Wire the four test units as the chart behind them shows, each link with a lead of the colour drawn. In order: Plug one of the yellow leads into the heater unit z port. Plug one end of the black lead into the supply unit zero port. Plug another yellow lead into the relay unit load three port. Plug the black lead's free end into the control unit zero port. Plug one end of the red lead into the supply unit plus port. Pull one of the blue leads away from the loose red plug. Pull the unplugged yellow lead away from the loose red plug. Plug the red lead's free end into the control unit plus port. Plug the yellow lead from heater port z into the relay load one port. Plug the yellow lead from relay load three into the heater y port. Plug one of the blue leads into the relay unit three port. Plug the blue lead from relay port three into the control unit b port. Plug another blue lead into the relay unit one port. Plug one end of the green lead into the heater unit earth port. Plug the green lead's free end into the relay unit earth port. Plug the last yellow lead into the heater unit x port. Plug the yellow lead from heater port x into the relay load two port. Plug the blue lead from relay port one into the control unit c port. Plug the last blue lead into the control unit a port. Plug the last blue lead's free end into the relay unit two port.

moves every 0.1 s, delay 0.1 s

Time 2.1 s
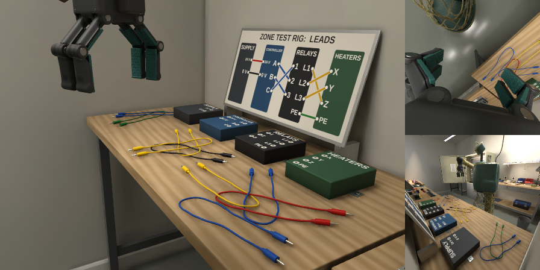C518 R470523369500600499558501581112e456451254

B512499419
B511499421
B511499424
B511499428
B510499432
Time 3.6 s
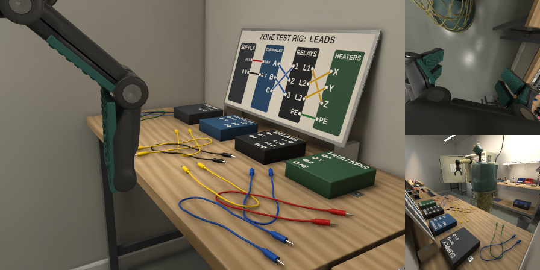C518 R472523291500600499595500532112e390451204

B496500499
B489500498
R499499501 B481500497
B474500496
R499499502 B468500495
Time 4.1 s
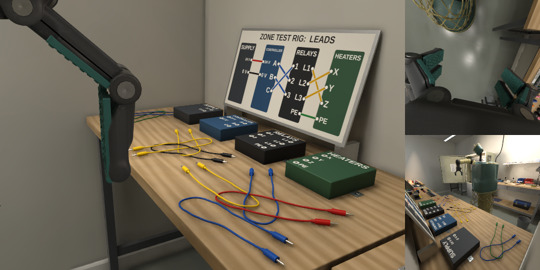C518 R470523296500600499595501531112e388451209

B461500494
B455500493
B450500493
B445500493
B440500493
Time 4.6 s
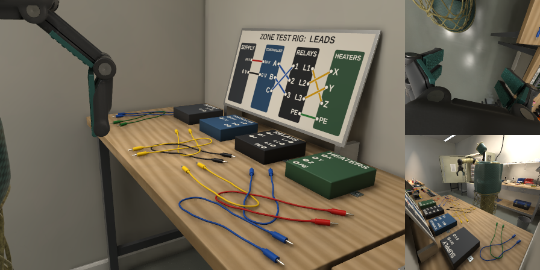C518 R462523316500600499596501529112e379451229

B436501492
B433501492
B430500493
B428500493
B427501491
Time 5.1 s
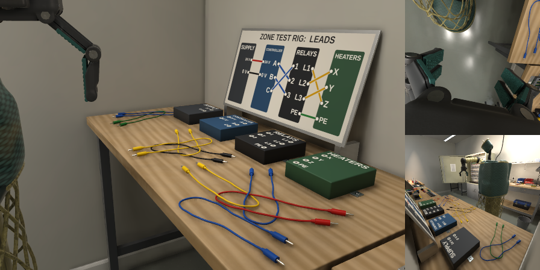C518 R451523348500600499596500527112e366451262

B427501491
B428501493
B429501493
B431500494
B433500494
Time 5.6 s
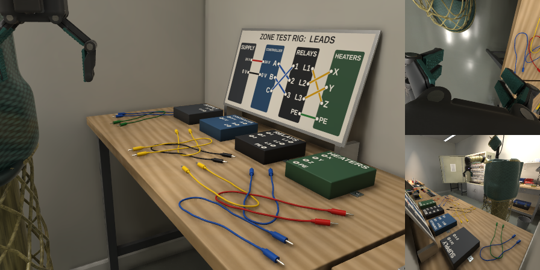C518 R440523383500600499597501524112e352451300

B436501492
B440501492
B445500496
B450500496
B456500495
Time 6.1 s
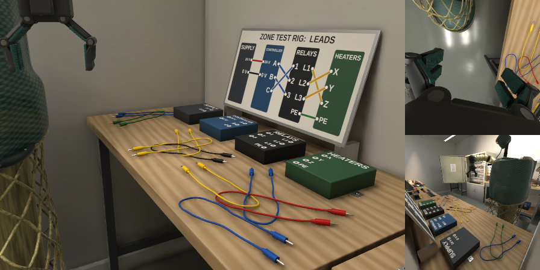C518 R431523413500600499598500522112e342451332

B461500495
B468500496
B475500497
B482500498
B489500499
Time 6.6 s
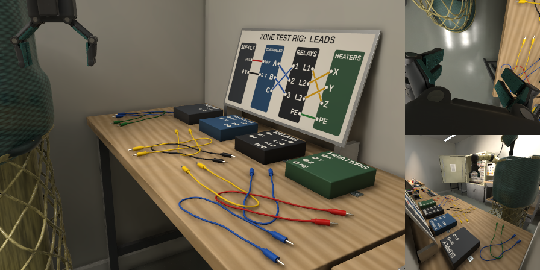C518 R427523429500600499598501520112e335451351

hold
B499500505
B500500512
B500500519
B500500526
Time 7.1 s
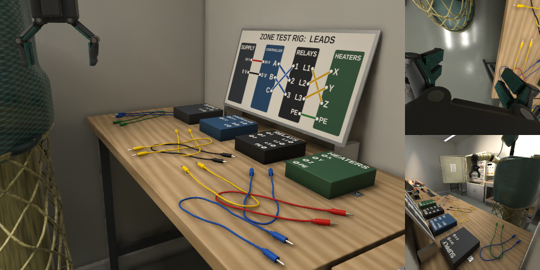C518 R427523432500600499598500522112e336451354

B500500533
B501500539
R501500501 B501500545
B500500551
B500500556
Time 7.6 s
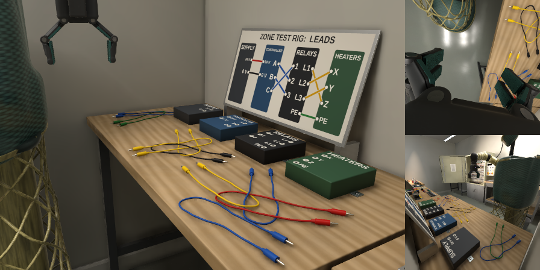C518 R434523446500600499594501535112e353451356

B500500562
B500500567
B500500571
R500500501 B500500574
B500500577
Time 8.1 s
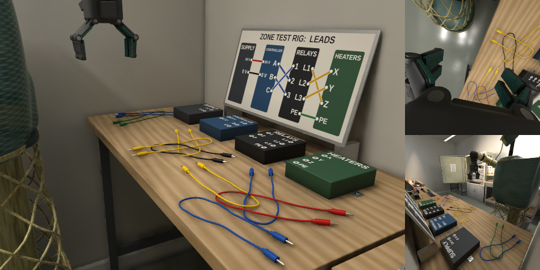C518 R440523473500600499582501557112e383451365

B500500580
B500500583
R500500501 B500500584
B500500585
B500500585
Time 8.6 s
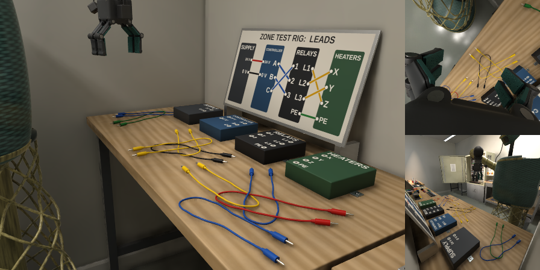C518 R439523507500600499561501579112e416451387

B500500584
B500500583
B500500582
B500500580
B500500577
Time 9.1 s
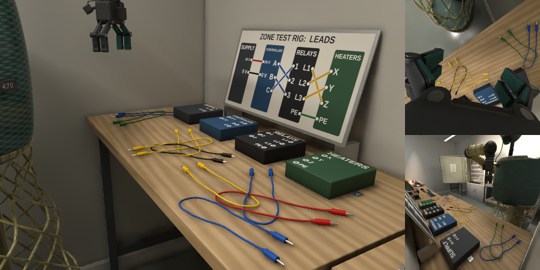C518 R426523539500600499533501594112e443451418

B500500573
B501500569
B501500564
B500500560
R500500499 B500500554
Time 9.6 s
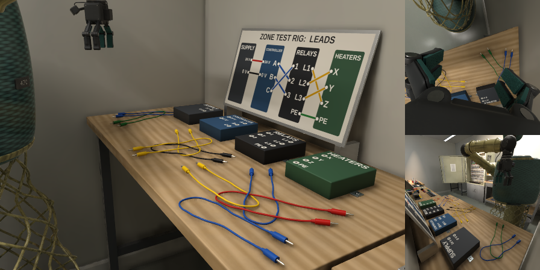C518 R409523562501600499507501600112e457451451

B500500549
B500500542
B500500536
B500500529
B500500523
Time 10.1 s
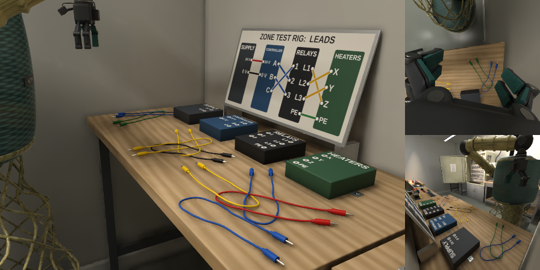C518 R395523574501600499491501600112e461451473

B500500515
R501500499 B500500508
hold
B500500502
B500500503
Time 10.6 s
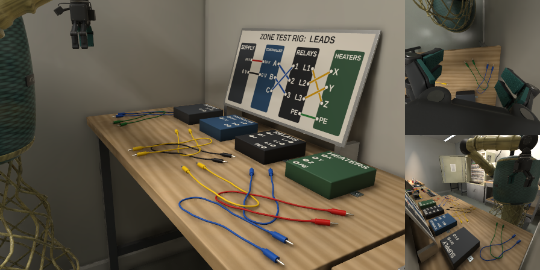C518 R392523576501600500487501599112e461451480

B500500505
B500500506
B500500508
B500500510
B500500511
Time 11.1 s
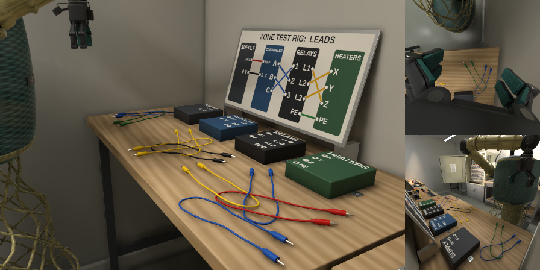C518 R390523578501600500485501599112e461451482

B500500512
B500500514
B500500515
B500500515
B500500516
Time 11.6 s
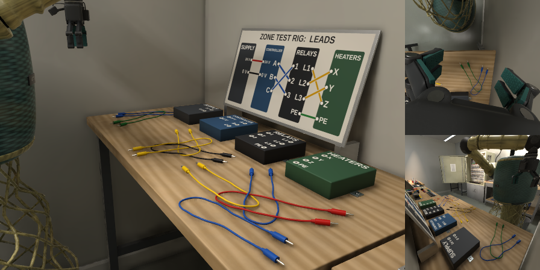C518 R385523581501600500480501598112e461451488

B500500517
B500500518
B500500518
B500500518
B500500517
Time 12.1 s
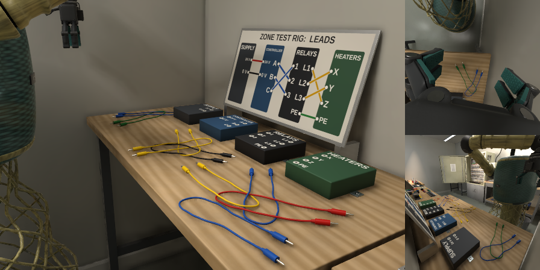C518 R378523584501600500473501596112e461451497

B500500517
B500500517
B500500516
B500500515
B500500515
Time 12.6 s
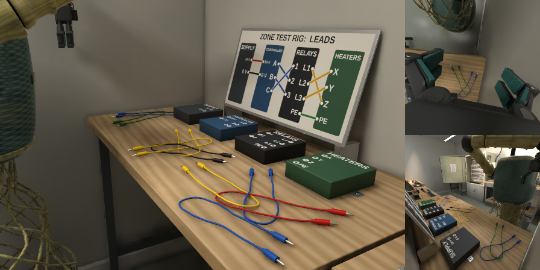C518 R372523587501600500467501595112e460451505

B500500514
B500500513
B500500511
B500500510
B500500508
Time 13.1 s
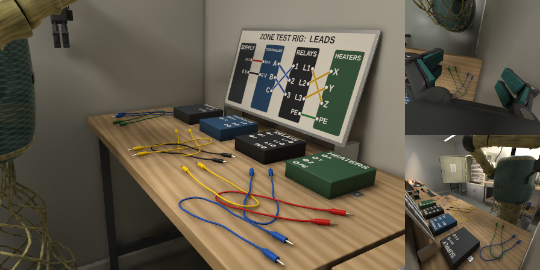C518 R367523589501600500463501593112e458451512

B500500506
B500500505
B500500504
hold
hold
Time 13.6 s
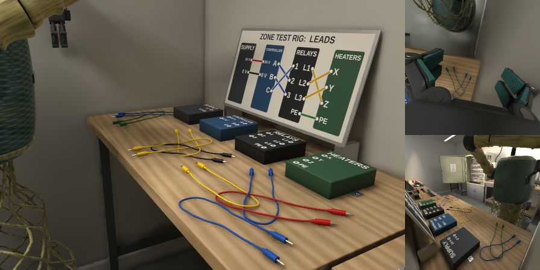C518 R365523589501600500461501592112e458451515

B500500501
B500500503
B500500505
B500500507
B500500508
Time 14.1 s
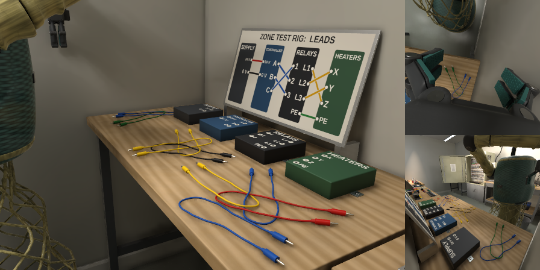C518 R364523590501600500460501592112e458451516

B500500508
B500500508
B500500508
B500500507
B500500506
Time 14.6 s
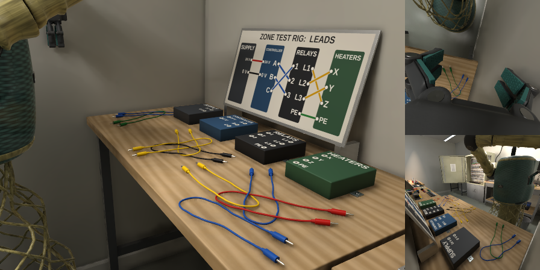C518 R361523591501600500457501590112e457451519

B500500506
B500500505
hold
hold
hold
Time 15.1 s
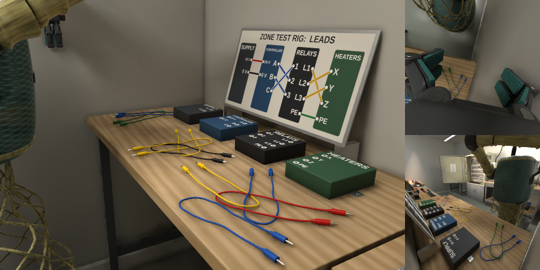C518 R359523591501600500456500590112e456451522

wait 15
R512500497500503501460
R525501493499507503460
R541504487499513504460
R551510484499519504460
R555516483499523502460
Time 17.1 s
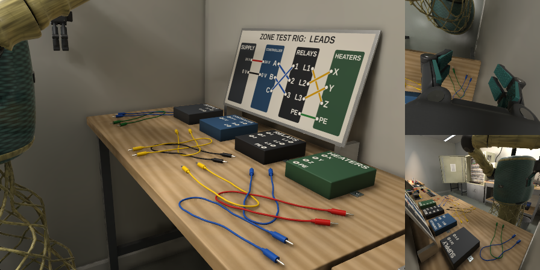C518 R369524588497600499466500594075e464453514

R555520484499527501460
R555522484500528501474
R555523484500528501500
R556524483500528502500
R556524483500529503500
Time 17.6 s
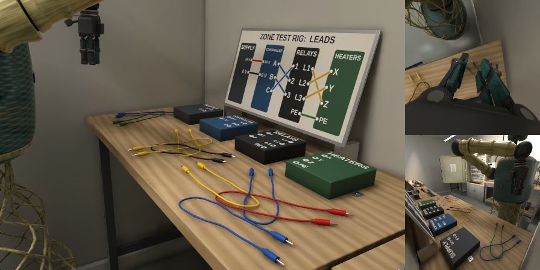C518 R399535579493600501514500599027e481457489

R555524483501528504500
R555524484503528505500
R555524484504528505500
R555524483505527506500e517524443
R555524484507525507500e515530440
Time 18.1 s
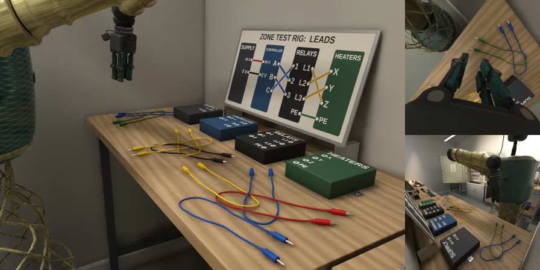C518 R429548570487599510563500578027e492465460

R556524484509523507500e512532437
R556524484512521508500
R555523484516519509500
R556523484519516509500
R556523485521513508500
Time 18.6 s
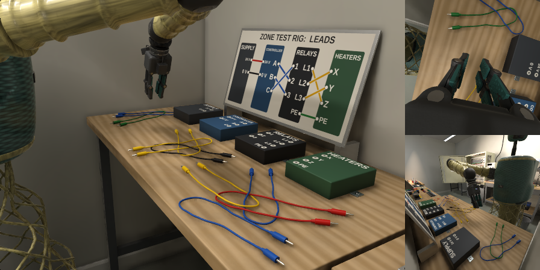C518 R458562561481592536589501545027e497484425

R556525486523513508500
R553526487523513507500
R542527492520512504500
R529527498515510502500
R514522503509508501500
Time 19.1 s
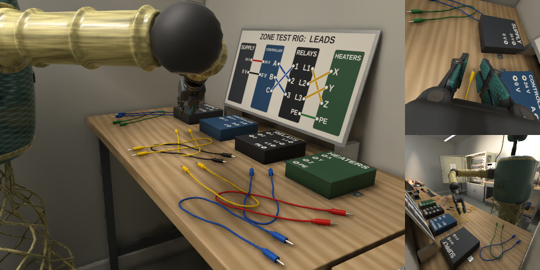C518 R486576553483568571597501523027e492509395

R504515505504505500500
R499507505
R499503503
hold
hold
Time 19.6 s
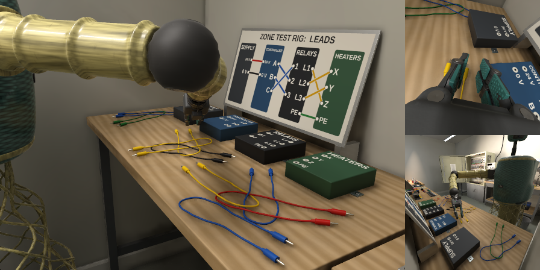C518 R490583554488562578599500515027e491515393

hold
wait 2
R499500501e500503501
Re500503501
hold
hold
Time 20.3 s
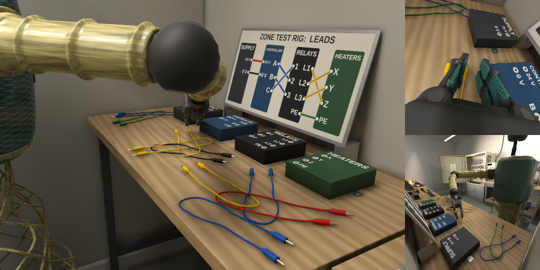C518 R490584554488562578599500515027e491515394

hold
R495495497
R490492494500498500500
R492497495
R497505498
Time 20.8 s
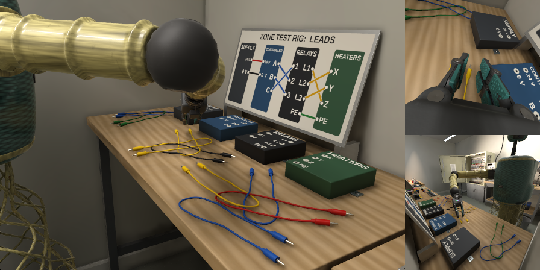C518 R487582553487562578599500517027e491514392

R500507500
hold
hold
hold
hold
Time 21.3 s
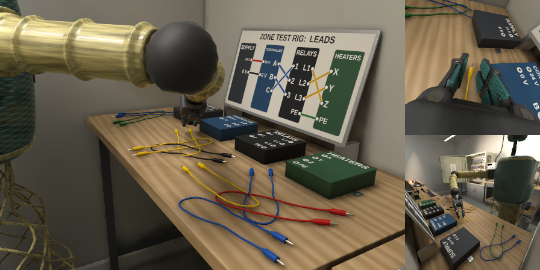C518 R487584552487562578599500517027e491515392

R500502501
R499504501
R499505502
R500505502500501500500
R500505502
R499505503
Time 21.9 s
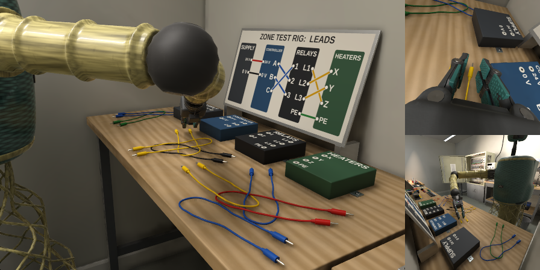C518 R487586553487562578599500516027e491516393

R500505503
R500505503
R500505503
R500505503
R500505503
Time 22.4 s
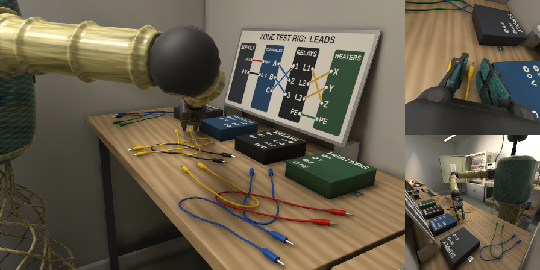C518 R487589554487562578599500516027e492517395

R500505503
R500505503
R500505503
R500504502
R500500500
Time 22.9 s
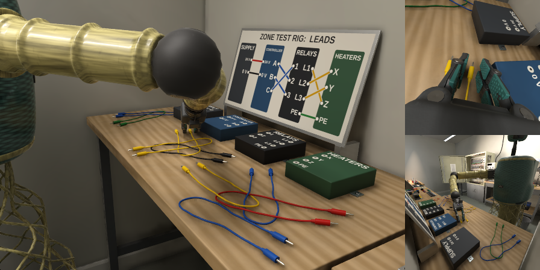C518 R487591556487562578599500516028e492518396

hold
hold
hold
hold
hold
R499500500500500500472
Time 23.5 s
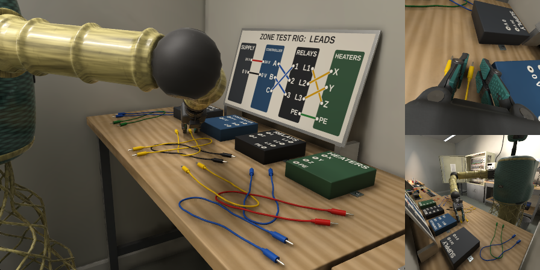C518 R487591556487562578599500516027e492518396

hold
hold
hold
hold
hold
R500487501
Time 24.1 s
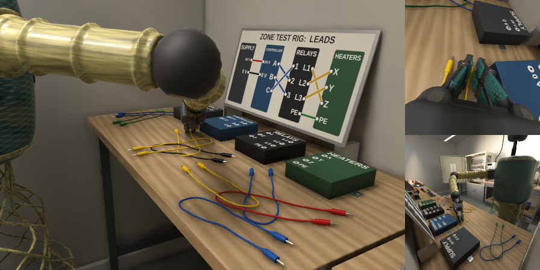C518 R487591556487562578599500516010e492518396

R499473501499502500500
R497457501496505500500
R497446500494508499500e499466498
R503441497488512499500e500460503
R510444493483514500500
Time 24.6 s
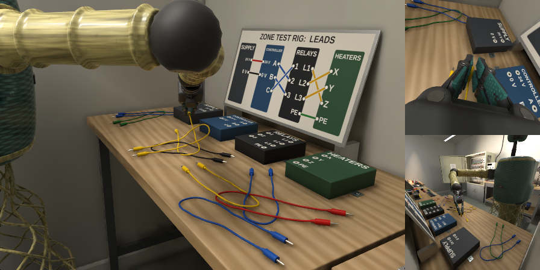C518 R487572555495567574600500507010e492507395

R519455490478513501500
R525471487474512502500
R530478484473512503500
R530482481472512504500
R528485479472511506500
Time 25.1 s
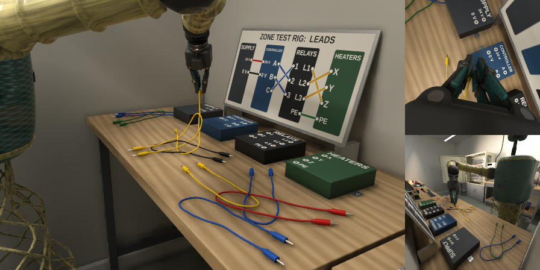C518 R500552548507591540598500482010e493483404

R526487478473511507500
R525490475473512508500e501481533
R525492472474512509500
R525493468476515510500
R526493465479518510500
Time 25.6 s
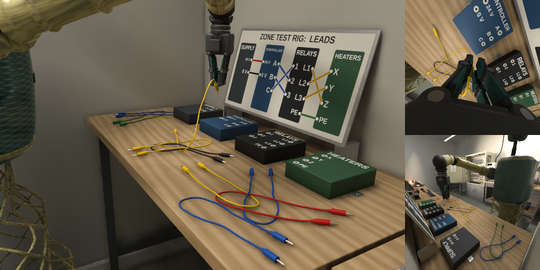C518 R514546534496600493592501460010e493471420

R525494463483522509500
R526495461487525508500
R525497458491526508500
R522500457493527508500
R519503456494527508500
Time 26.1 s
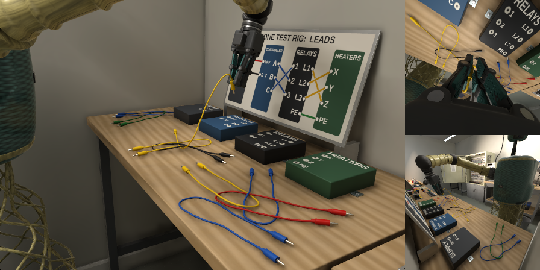C518 R527543513472593476565501424010e492469420

R518505455495527509500e498514472
R516507454496527509500e497517468
R515508453497527509500
R514508452498528508500
R514508452499528506500
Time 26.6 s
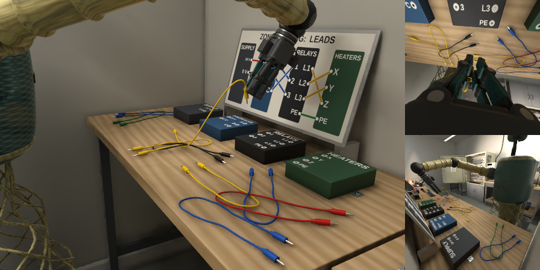C518 R536547488448585491519501402010e490476404

R513508454499528504500
R515508457500528502500
R521509466500529501500
R527510475500529501500
R533512485500529501500
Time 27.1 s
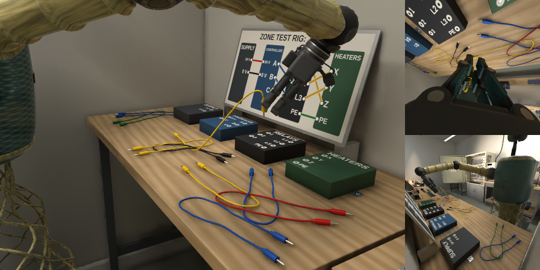C518 R545552466446582520466500406010e483482382

R537512491501529501500
R539513494501529501500
R538514495501528501500
R531514494502524501500
R522514493503519501500
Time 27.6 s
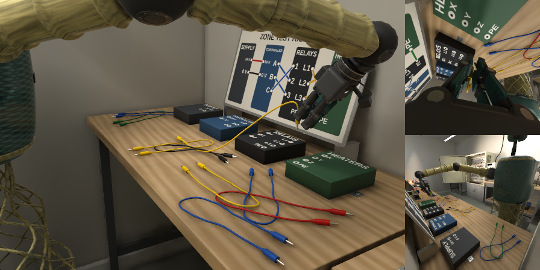C518 R565560460461580545423499436010e483488380

R512511493504514501500
R504510494503509501500
R501511497
R500514500501501500500
R499513502
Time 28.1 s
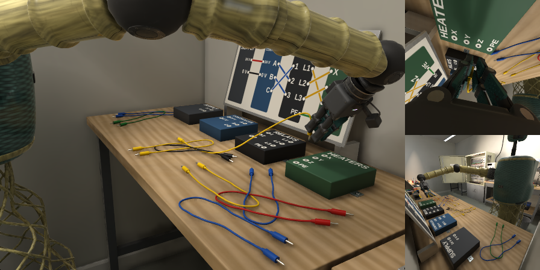C518 R570566457469577555413500451010e481492376

R499510501
R499505500
R499502501
hold
hold
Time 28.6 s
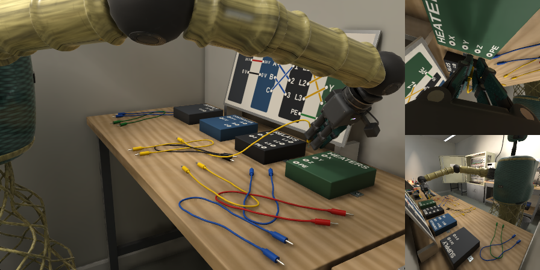C518 R570571457469577556413500451010e482494376

hold
R497505499499500500500
R495511498
R496513499499500500500
R499511500
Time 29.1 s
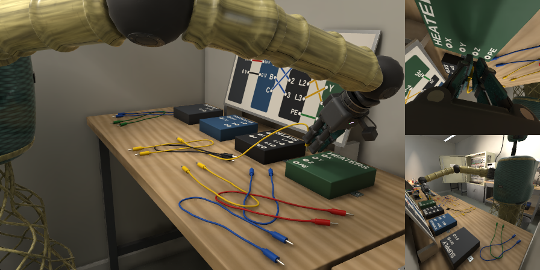C518 R569574457469578555413500451010e482495376

R500510501e500507500
R499508500
R499506500
R499505500
R499504501
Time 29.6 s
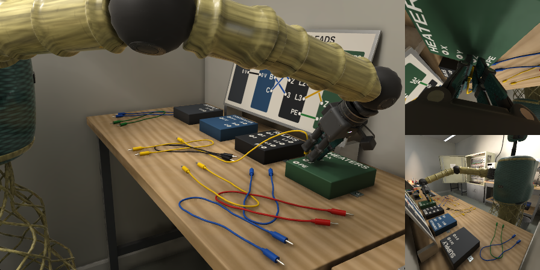C518 R569579456469578555413500451010e482498376

R500503501
hold
hold
hold
R499501501495501496500
R499501501489501493500
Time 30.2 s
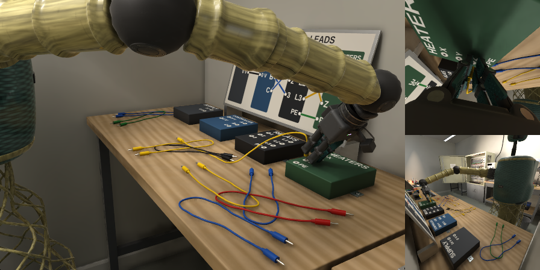C518 R569580456469578555413499451010e482498376

R499500501485500492500
R500500500483500491500
R499500500482500490500
R499500501482500490500
R499500502483500491500
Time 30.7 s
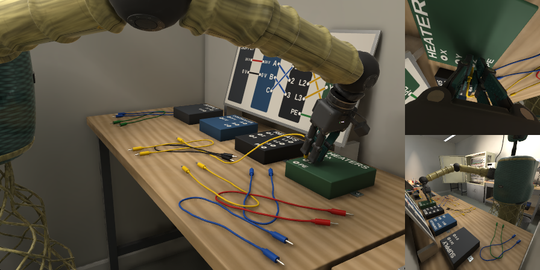C518 R568579457482593533412500452011e481488377

R499502502485500493500
R499506501492500496500
R499511500497500499500
R499514500
R499515500
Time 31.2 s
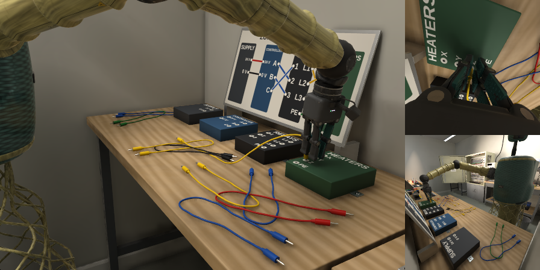C518 R568578457493599514412501452010e482481381

R499515500
hold
R498507501
R498503501
hold
